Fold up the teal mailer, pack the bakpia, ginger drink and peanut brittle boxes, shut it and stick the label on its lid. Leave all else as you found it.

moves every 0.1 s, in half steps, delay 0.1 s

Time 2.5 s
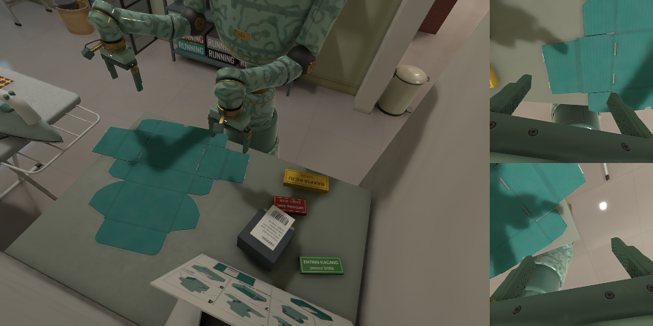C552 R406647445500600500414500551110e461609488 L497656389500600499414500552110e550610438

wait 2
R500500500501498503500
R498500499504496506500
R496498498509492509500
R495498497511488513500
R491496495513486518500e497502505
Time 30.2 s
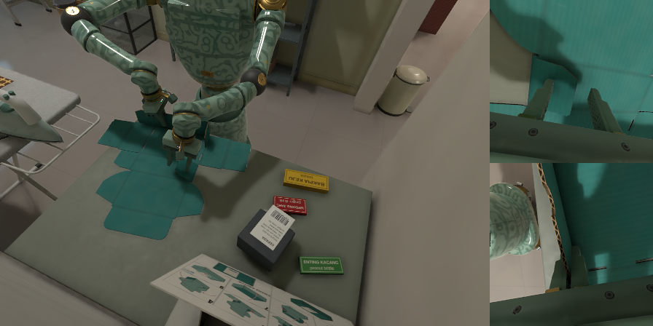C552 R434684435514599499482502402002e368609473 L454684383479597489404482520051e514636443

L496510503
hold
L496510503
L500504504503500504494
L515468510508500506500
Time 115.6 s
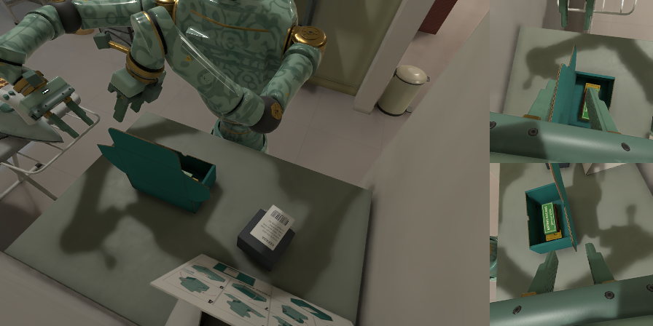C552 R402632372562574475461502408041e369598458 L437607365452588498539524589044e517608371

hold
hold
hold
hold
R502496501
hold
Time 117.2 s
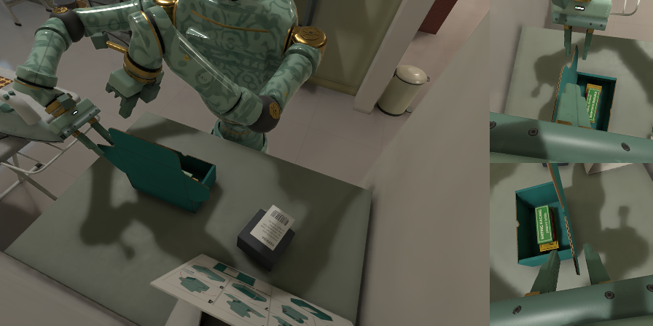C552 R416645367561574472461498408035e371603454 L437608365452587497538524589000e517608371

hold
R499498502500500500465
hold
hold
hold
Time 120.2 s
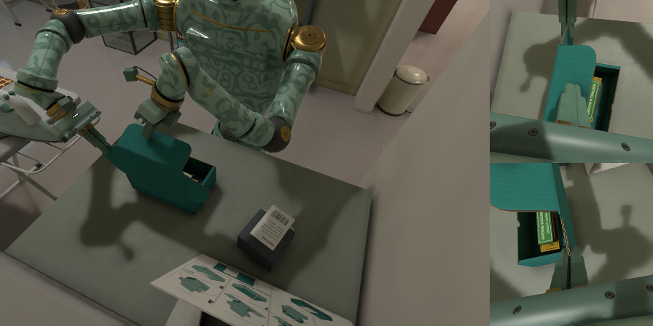C552 R416645367562574473461500408002e371603453 L449623363451587498538524589000e530623369

L575462442513500500500e559472477
L579476442516502504513e564486481
L581488443520502506500e563494487
L581492443521502507510e561496491
L580502445520502508500e558504496
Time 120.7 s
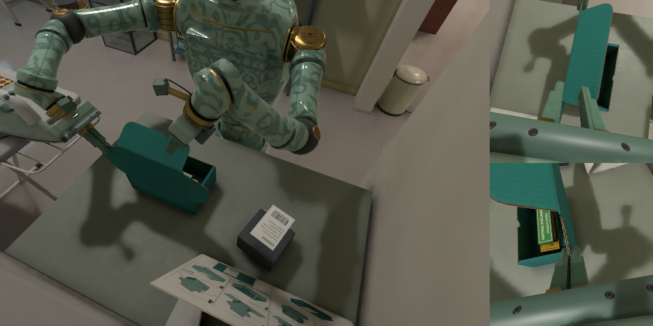C552 R416645367562574473461500408002e371603453 L470617347448585512539511591033e546619365

L580514445521502511507e556514500
L578530450520502515500e551530506
L568540459519500516500e544538511
L540526475511500510500
L514508491503500504500
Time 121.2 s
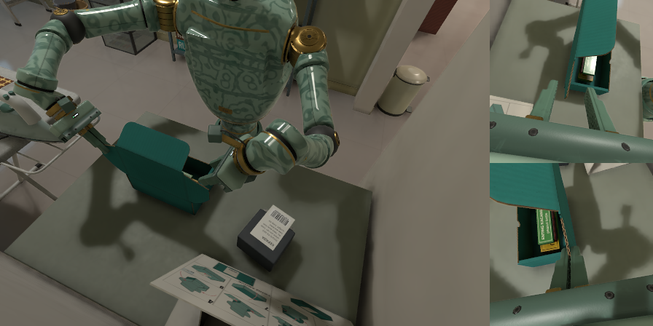C552 R416645367562574473461500408002e371603453 L488624335439574527540500592040e559625366

L499500502
hold
L498506504
L488534510500498500500
L477564518500496500497
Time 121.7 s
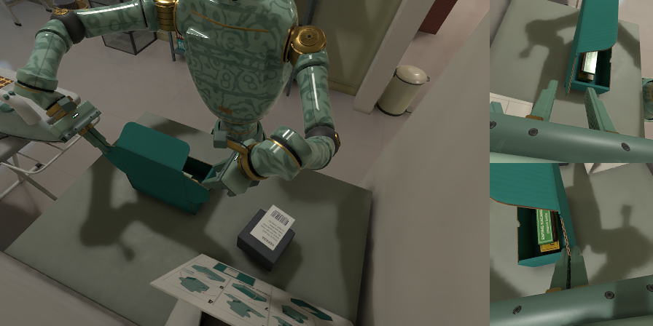C552 R416645367562574473461500408002e371603453 L488627336438574526539500592040e559628367

L475568518
L474556516
L473548513e474538520
L474546511e472536519
L483528507
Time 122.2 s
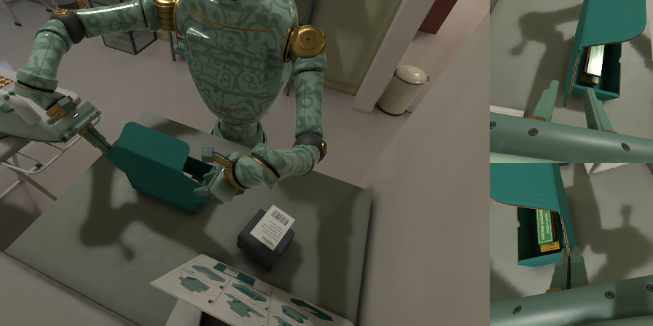C552 R416645367562574473461500408002e371603453 L480642340438574525538500592037e553641373

L494508504500500500497
hold
L502500501500500500466
hold
hold
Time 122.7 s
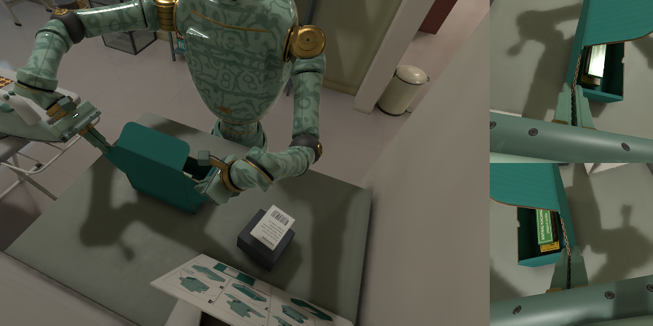C552 R416645367562574473461500408002e371603453 L480644340438574525538501592002e553642373

hold
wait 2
R504502506500522500500 L503498508501478498500
R507502513502542501500 L503498513501458498500
R508500511499550502500 L502500514500450500500
R507500504502550501500 L498500508501450498500e512532524
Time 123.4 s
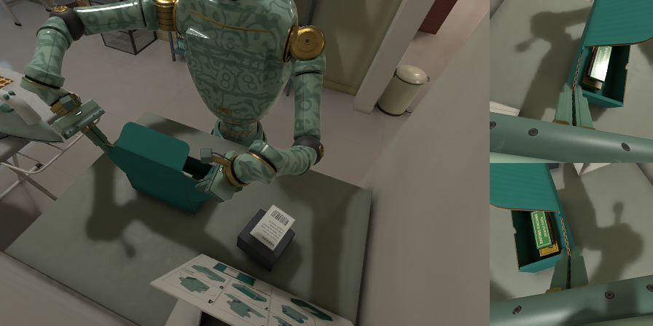C552 R416645368555574461443500418002e368602461 L480644341434574512519501598002e557647377

R505500496502550501500 L493500501501450498500e501526521
R503500490502550501500 L489500495501450498500
R505500487500550500500e503470495 L488500494501450498500
R506500485499550502500 L486500493499450497500
R506500483499550502500 L483500494499450497500e478510509
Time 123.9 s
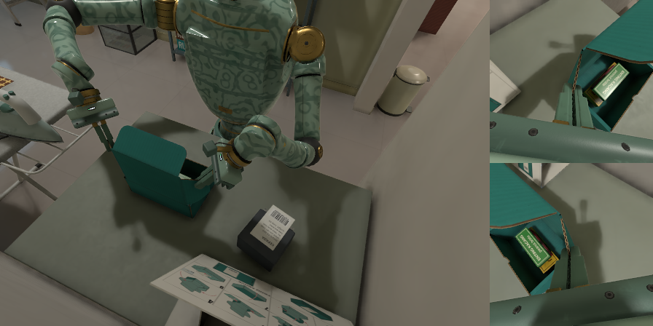C552 R418645367532574441412501453002e368595462 L478644341435574481472500596002e557653381

R507500481500550500500 L483500494499450497500e469506511
R508502480500548500500 L483500494501452498500e466502505
R507502477500548500500 L482502491501452498500e461500502
R507500474500550500500 L479502489501452498500
R507500474499550502500 L477502488501452498500
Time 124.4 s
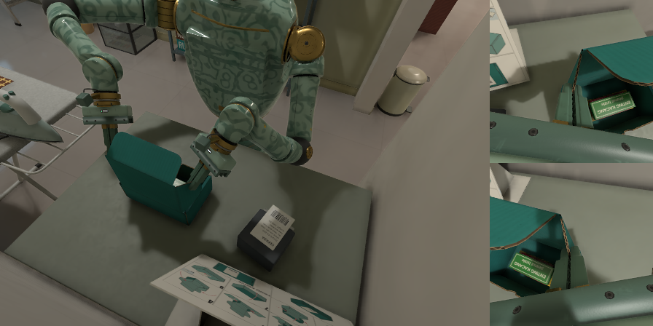C552 R420645362502574433400501498002e373590451 L473643339452574453430500572002e547654383

R508502475497548501500 L476502490497452501500
R510504476493546501500 L478504491495454502500
R508506480489544503500 L479506493491456504500
R509508482484538505500 L483508494487462507500
R508516493473524509500 L491516500476478512500
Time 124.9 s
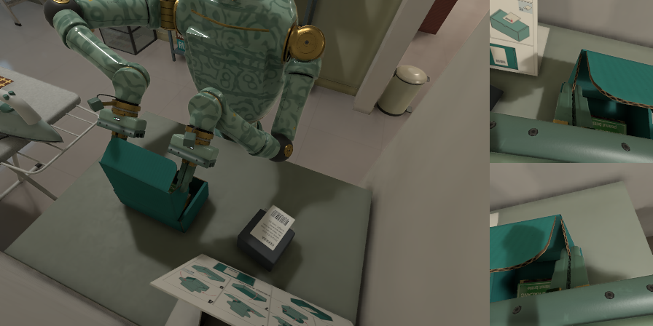C552 R422646356470570435409500542002e385588435 L468644336475569432406500534002e533654387

R505526503460508516500 L499524506462494517500e571516494
R505532507454498519500 L504530509456502516500e590514490
R503536504456496520500e501578494 L504534505456502516500e581508495
R500538500457496518500e502602501 L502534501456502516500
R500540500457496518500e503616511 L503536499455504513500
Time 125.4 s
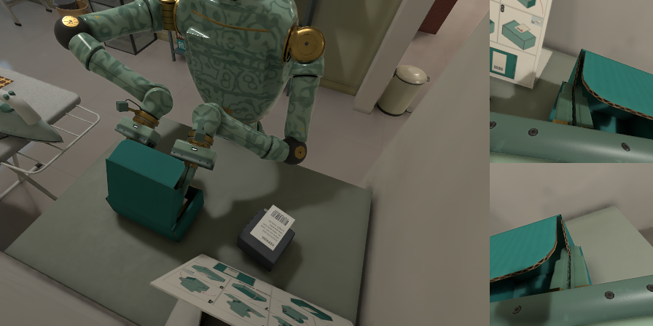C552 R423652357458534416411504546002e386606432 L468650338470535411405494530002e553657386

R499542497457496518500e510616516 L501538498455502513500
R497542496460498517500e516602517 L500538496457502514500
R498528499477498510500e512560511 L499524497474502507500
hold
hold
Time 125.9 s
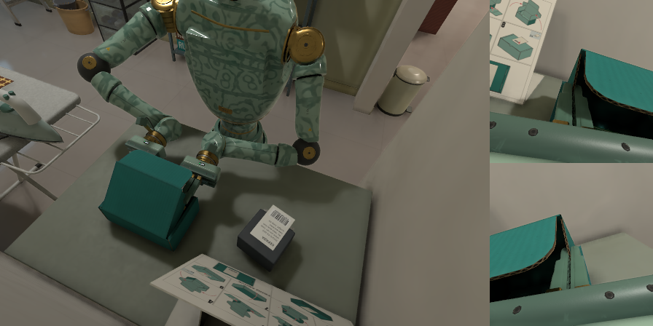C552 R423660357457499410410505542002e388627435 L468659338466499406406494534002e559659387

hold
hold
R494508499503498499524
R488510501504498497500e492502512
hold
R497500505
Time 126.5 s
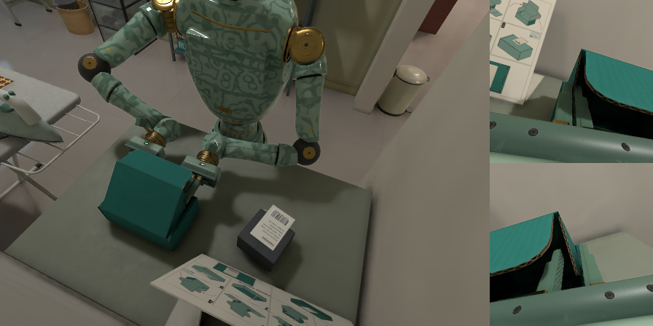C552 R421661357458501409409506542026e387627437 L468659338466500406406494534002e559658387

R509500530501498503500e491522522
R517498554504496505500e482534540
R505490561517490506500
R486480554530482511495
R466470536545476514500
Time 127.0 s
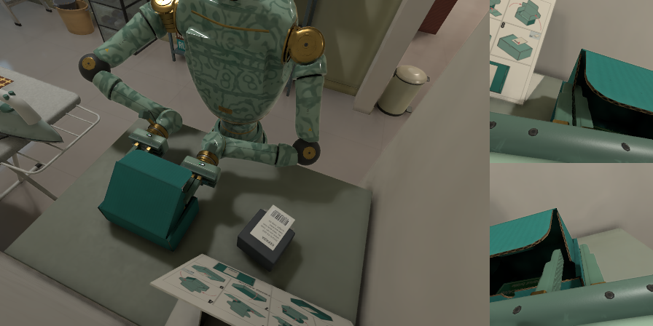C552 R423659367463507407407499537026e379625446 L468659338466500406406494534002e559659387

R454466519553472516494
R467460499554468514500e457352548
R488454485553464511495e483356534
R507446472551462510500e505366516
R517446466550462508497e519384503
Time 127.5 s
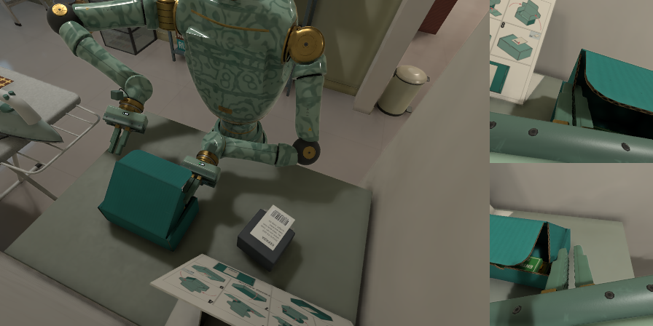C552 R416649368487547413403476502009e371589456 L468658338466500406406494534002e559658387

R520446465548462507500e530400493
R522446466544464507495e539414482
R535458457538462504500e540450462
R553474444534456500500e540488440
R566494437527454496500
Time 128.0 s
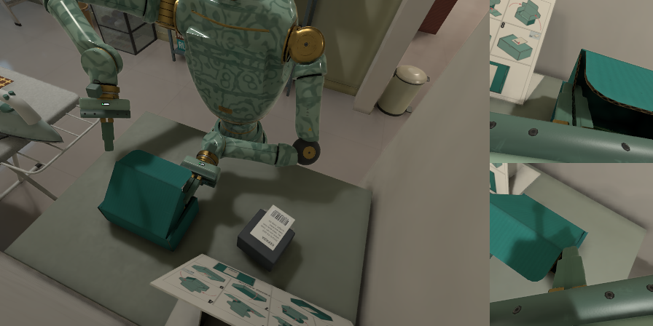C552 R423636357510577437411478459000e381572448 L468658338466500406406494534002e559658387

R572504434520456492500
R573514436518458491500
R570522439518460491500
R551534459513470493500
R523544481504486497500
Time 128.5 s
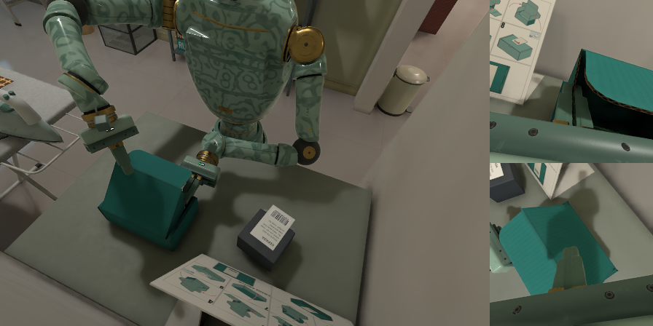C552 R442639340536585462433495426000e394585427 L468658338466500406406494534002e559658387

R505548496500496500500
R500550500e501522494 L499500497500498500524
R500536500 L503502495501498498500
L505502491
R501504503500500500500 L505498494
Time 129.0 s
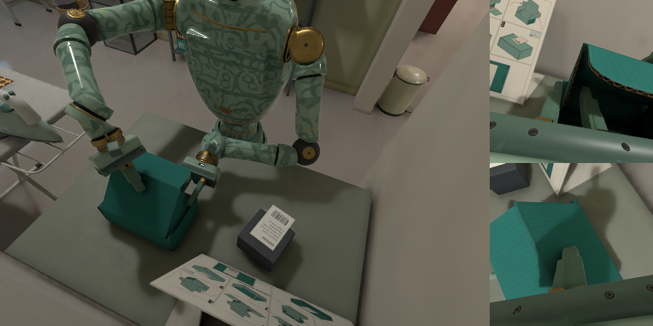C552 R443649339538585464436496423000e395591425 L468659337466501406406495534026e559658387

hold
R499502502 L511498522499500497500
L523498552500502496500
L522494575509504491497e524514524
L512486581523506485490e508516524
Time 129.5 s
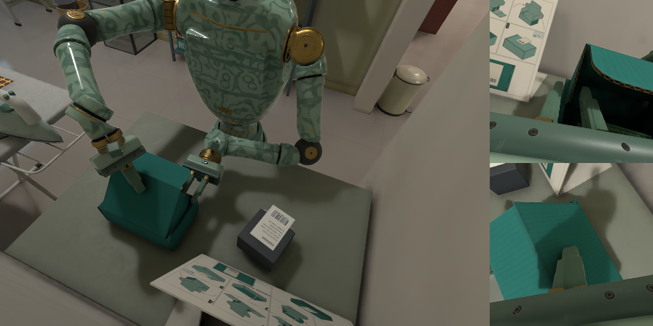C552 R443650339538585464436496423000e395591425 L472659343465502406406497535025e563661390

L497478575538504479500e472526528
L483470568550502476484e426536538
L467456555556502475500e373538554
L456444542558502476500e320524574
L442440526552500477500e300494579
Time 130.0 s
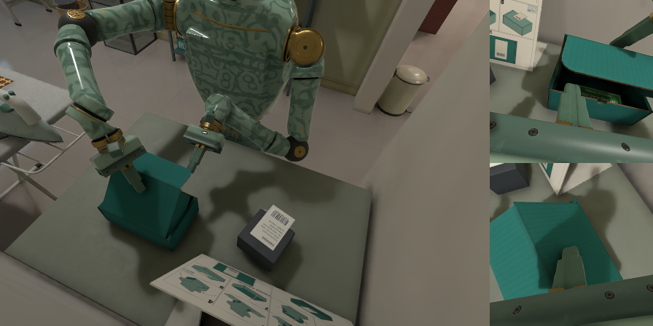C552 R443650339538585464436496423000e395591425 L468650361467546418407501537000e539668403

L430444513543500482500
L429466495529500488500
L434496475514500494500
L455520470
L479532480499500502500
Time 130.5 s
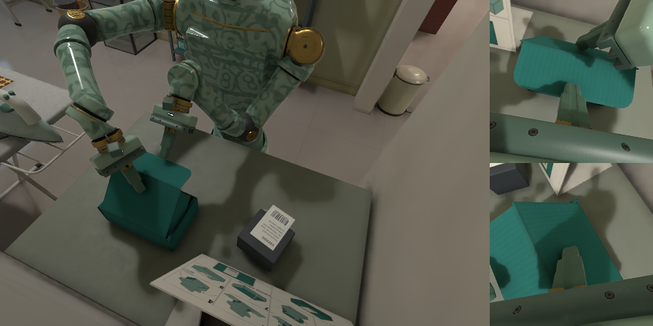C552 R443650339538585464436496423000e395591425 L451643359474572435407501538000e511658408

L492534485491500504500e544510467
L494534486486500506500e554510460
L494534481482500509500
L493532478479500510500
L491528473475500510500
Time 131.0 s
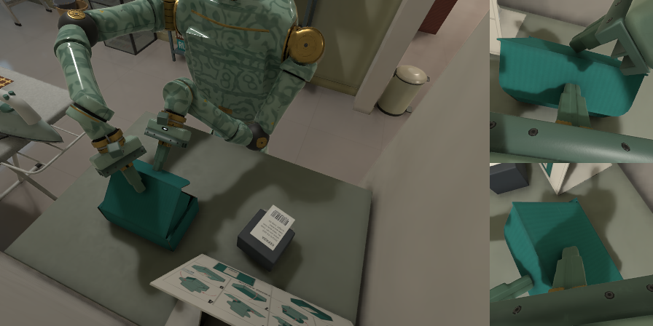C552 R443650339538585464436496423000e395591425 L448652355471563428407500538000e523661399

L491524470472500510500
L492518476479500510500
L497508487
L501502494497500501500
L499500497
